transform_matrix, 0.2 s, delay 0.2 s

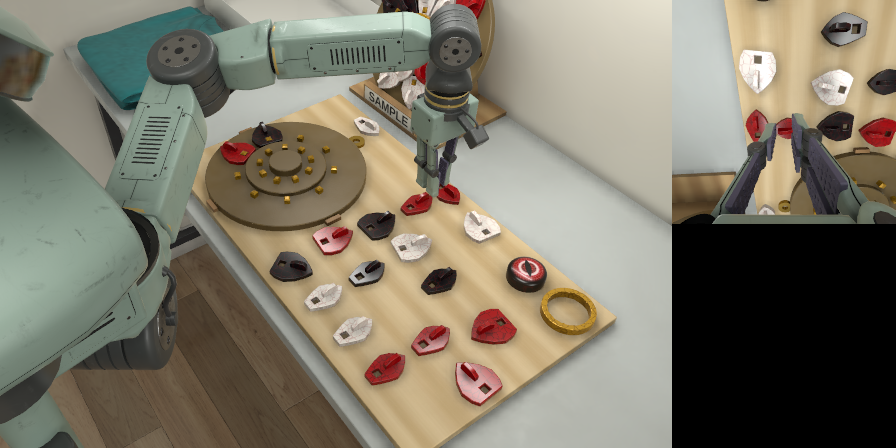R 763 -19 92, 0 0 -100, -98 22 0, 19. Base. Camera 95 -487 787, 49 51 -71, 71 -70 -2
matrix: -0.216 -0.976 -0.003 0.763 -0.976 0.216 0.004 -0.019 -0.003 0.004 -1.000 0.092; gripper: 0.019
base: 0.000 0.000 0.000

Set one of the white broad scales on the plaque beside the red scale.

matrix: -0.295 -0.955 -0.001 0.790 -0.955 0.295 -0.004 -0.084 0.004 0.000 -1.000 0.069
